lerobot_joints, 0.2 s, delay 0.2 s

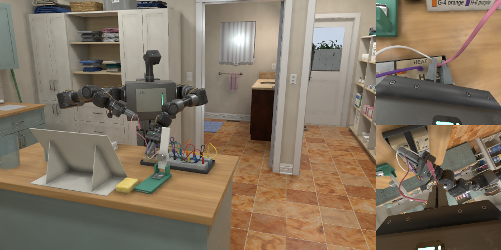R joints 92 50 -75 104 -44 25 -82, 569 -137 253, 17 87 -47, -92 31 23, 3. L joints 95 6 -104 76 -41 -6 110, 668 -79 65, 40 -50 -77, -78 -63 -1, 10. Torso joints 719. Base. Camera 2258 -195 631, -95 20 -25, 21 98 0
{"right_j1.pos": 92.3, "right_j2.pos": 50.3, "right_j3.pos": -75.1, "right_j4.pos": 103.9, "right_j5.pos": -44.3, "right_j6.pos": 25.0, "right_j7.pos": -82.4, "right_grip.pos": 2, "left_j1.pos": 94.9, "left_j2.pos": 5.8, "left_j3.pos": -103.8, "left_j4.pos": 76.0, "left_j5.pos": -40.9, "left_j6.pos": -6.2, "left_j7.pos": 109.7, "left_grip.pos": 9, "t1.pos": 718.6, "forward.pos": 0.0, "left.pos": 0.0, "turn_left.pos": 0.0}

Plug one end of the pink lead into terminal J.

{"right_j1.pos": 92.3, "right_j2.pos": 50.2, "right_j3.pos": -75.2, "right_j4.pos": 103.7, "right_j5.pos": -44.3, "right_j6.pos": 25.1, "right_j7.pos": -82.6, "right_grip.pos": 3, "left_j1.pos": 93.9, "left_j2.pos": 5.9, "left_j3.pos": -104.0, "left_j4.pos": 76.0, "left_j5.pos": -39.9, "left_j6.pos": -7.0, "left_j7.pos": 108.9, "left_grip.pos": 0, "t1.pos": 718.6, "forward.pos": 0.0, "left.pos": 0.0, "turn_left.pos": 0.0}
